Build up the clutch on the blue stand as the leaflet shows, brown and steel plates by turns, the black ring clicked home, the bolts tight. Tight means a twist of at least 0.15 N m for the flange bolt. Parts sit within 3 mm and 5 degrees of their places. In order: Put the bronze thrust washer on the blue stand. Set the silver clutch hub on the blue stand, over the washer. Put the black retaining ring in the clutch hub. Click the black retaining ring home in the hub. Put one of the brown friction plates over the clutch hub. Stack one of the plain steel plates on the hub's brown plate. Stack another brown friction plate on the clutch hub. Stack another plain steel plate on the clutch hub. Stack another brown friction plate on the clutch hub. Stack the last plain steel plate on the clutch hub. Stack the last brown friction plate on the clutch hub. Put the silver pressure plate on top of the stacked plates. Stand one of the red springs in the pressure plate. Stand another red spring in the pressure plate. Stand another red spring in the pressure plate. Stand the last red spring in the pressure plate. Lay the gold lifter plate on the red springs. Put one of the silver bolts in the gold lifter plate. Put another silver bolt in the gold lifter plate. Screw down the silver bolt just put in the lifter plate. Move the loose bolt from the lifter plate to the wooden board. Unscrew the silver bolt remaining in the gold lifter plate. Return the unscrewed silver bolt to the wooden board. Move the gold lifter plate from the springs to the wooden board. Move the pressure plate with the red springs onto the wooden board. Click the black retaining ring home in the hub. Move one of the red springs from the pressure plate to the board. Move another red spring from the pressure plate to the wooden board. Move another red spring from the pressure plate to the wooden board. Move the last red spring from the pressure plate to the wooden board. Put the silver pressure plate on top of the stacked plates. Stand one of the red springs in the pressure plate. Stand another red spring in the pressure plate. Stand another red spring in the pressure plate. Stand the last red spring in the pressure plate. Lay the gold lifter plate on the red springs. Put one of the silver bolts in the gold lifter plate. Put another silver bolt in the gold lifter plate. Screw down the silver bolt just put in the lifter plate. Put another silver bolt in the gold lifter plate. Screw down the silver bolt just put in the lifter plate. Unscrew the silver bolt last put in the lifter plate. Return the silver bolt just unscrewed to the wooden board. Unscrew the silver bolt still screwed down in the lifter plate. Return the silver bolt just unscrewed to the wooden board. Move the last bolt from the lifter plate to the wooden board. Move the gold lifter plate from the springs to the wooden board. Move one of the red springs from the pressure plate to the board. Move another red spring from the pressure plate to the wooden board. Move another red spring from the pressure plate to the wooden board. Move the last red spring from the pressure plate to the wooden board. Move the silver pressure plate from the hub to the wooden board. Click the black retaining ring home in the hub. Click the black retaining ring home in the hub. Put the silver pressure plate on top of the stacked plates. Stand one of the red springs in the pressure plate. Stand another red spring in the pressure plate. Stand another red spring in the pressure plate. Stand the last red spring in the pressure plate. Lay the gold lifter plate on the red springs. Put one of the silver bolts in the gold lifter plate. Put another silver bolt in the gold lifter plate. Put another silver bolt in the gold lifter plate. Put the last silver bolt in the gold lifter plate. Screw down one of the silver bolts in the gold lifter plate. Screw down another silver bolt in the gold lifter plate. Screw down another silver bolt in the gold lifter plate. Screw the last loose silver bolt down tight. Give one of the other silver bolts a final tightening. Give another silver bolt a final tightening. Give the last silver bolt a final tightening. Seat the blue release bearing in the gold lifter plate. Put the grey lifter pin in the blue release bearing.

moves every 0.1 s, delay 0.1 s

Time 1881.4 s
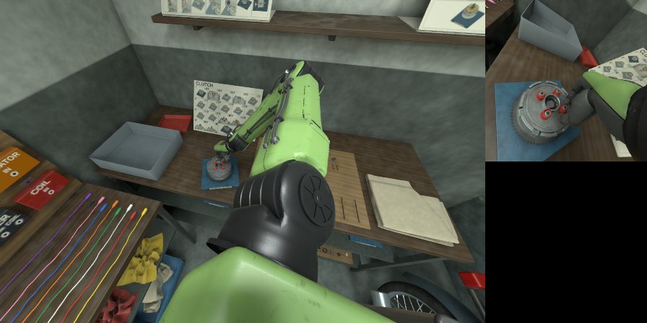C552 R478660376500600500423500564013t515528624i515567626m507544569r490540562e541553352 E434552

Rm500500502r500500503
Rm500500502
Rm500500502
Rm500500502
hold
R500499499501501500500m500500502
R500498499503503500500
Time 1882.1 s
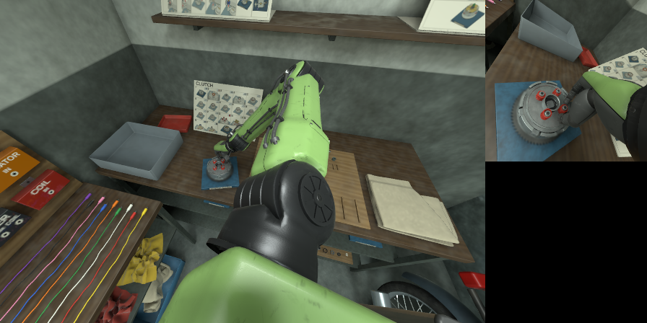C552 R478660376500600500423500564013t515528624i515567626m507544573r490540566e541553352 E434552

R500495499505506500500
R500493498507508499500
R500492498507508499500
R499493499506506499500
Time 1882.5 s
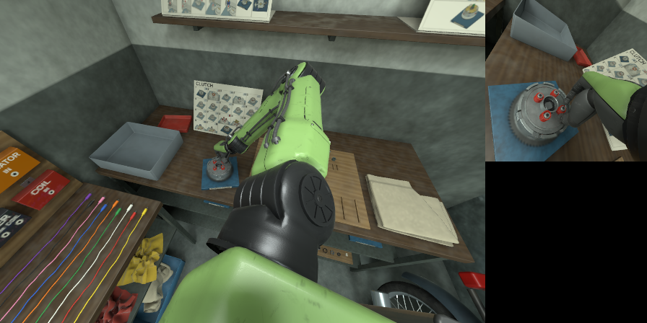C552 R478659376501600507428495570013t515528624i515567626m507544575r490540566e541554352 E434552

R499495499505504500500
R500497499503502500500
R501498500501501500500
R500498500
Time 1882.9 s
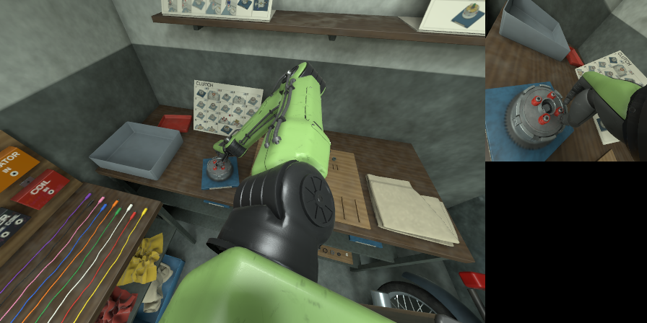C552 R478656376502599514433491574013t515528624i515567626m507544575r490540566e542554352 E434552

hold
R500500500500500500500
R500500500
Rt500499500i499501500
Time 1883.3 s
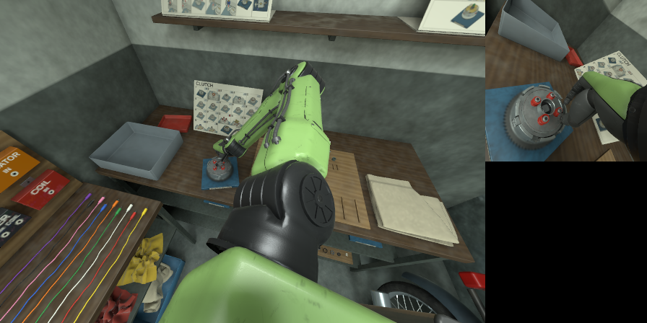C552 R479656376502599515433490574013t515528624i515567626m507544575r490540566e542554352 E434552

Rt500492502i499510502
Rt500478502i499524501
Rt500467500i500533499
Rt500469497i501528496
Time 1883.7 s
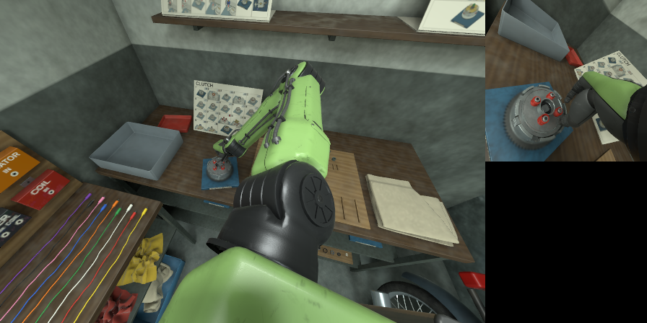C552 R478656376502599515433490574026t515519626i514577628m507544575r490540566e542554352 E434552

Rt500480496
hold
hold
hold
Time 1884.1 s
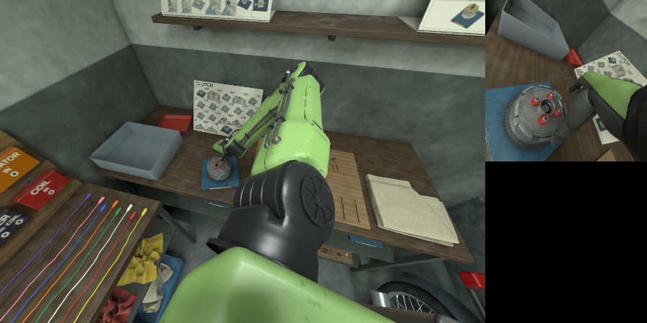C552 R478656376502599515433490574070t515489623i515605624m507544575r490540566e541554352 E434552

hold
R502497503504501498500t500513502i500487502
R506494509508502496500t501517500i500482498
R515497519510502493500t501516497i500484496
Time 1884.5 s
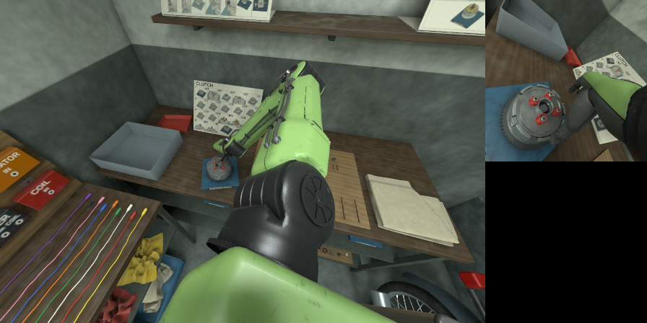C552 R479655377504598518434489574062t515494624i515598625m507544575r490540566e541554352 E434552

R523503529509502492500t500512491i500488487
R528512534503500495500t500512484i500491485
R529519534497499499500t501509496i500498500m500500499r500500499
R528520529493498501500t499500499i500499497r499500500
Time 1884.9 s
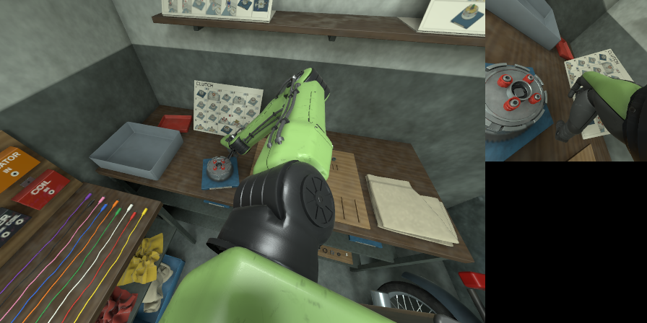C552 R490658390512596526434489574033t516513613i515579611m507544575r490540566e546557351 E434552

R527518524491497503500t499500497i500500499
R529515521491496503500t499501496i500496495m500500499r500500499
R533512520492496503500t500499497i501499496m499500500r501500500
R538509519493496503500t500499501i500500499
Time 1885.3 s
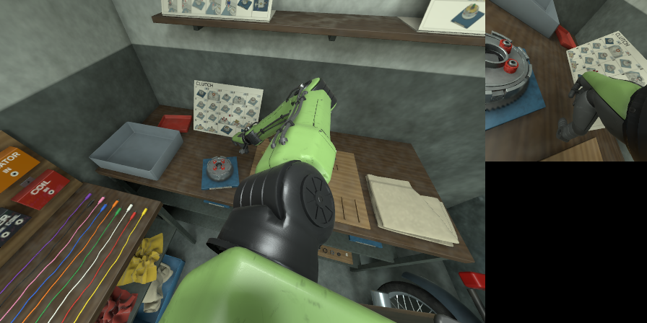C552 R502666400508599514430496572031t515515611i515579611m507544573r490540565e551561348 E434552

R542506517493496503500t500502500i500498499m500500498r500500499
R545502514493495502500t500500499i499500500m500500501r500500501
R547499510494495501500t500502500i500497499m500500499r500500499
R547499505495496502500t500501500i500498499m500500497r500500497
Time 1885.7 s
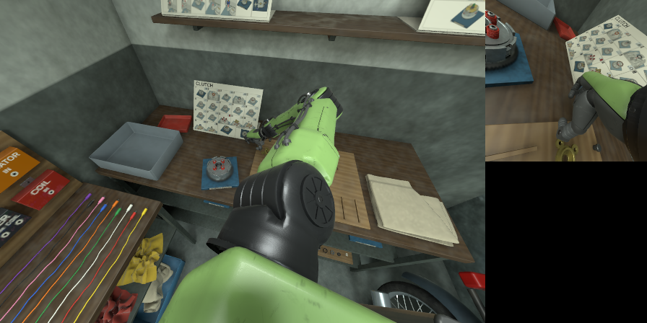C552 R521668407504600504426500567031t515515610i516577609m506544573r490540566e556566345 E434552

R544499501496496502500t501501497i500501499m500500501r500500501
R535501497498497502500t501502497i500500499m500500501r500500501
R524504496t501500497i500502499m500500503r500500502
R514504496
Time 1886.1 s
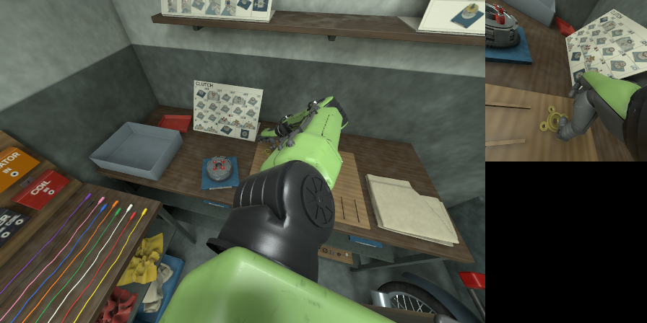C552 R538668407500600500422500563029t516517608i516577608m506544573r490540565e560570341 E434552

R508503497500500500500
hold
hold
hold
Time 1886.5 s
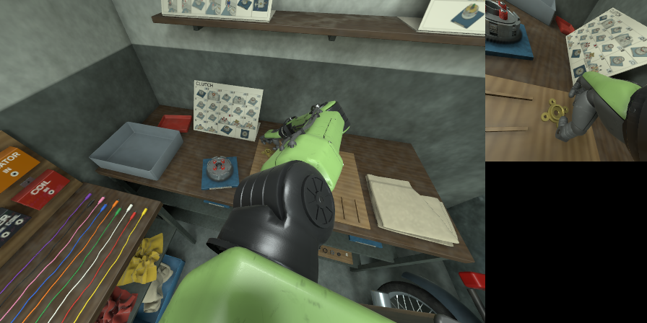C552 R541669406500600500422500563030t516516607i516578607m506544574r490540566e562572340 E434552

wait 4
R499502500
R499508500e500509500
R500514500e500515500
R500516500e500517499
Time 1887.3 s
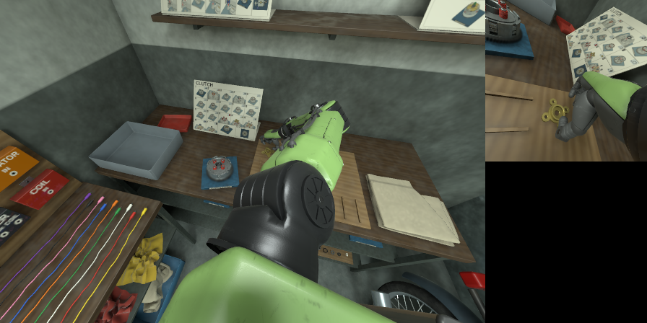C552 R541669406500600500422500563030t516516607i516578607m506544574r490540566e562572340 E434552

R500511500e500512500
R500503500
hold
hold
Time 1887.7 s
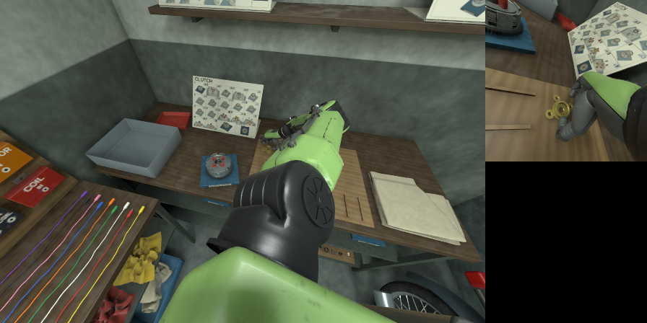C552 R541669406500600500422500563030t516516607i516578607m506544574r490540566e562572340 E434552

hold
hold
hold
hold
hold
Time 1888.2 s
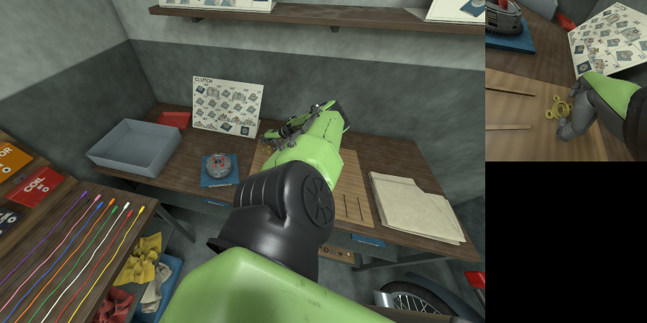C552 R541669406500600500422500563030t516516607i516578607m506544574r490540566e562572340 E434552

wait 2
R500502500
R500508499e500509499
R500513499e500514499
R500514500e500515500
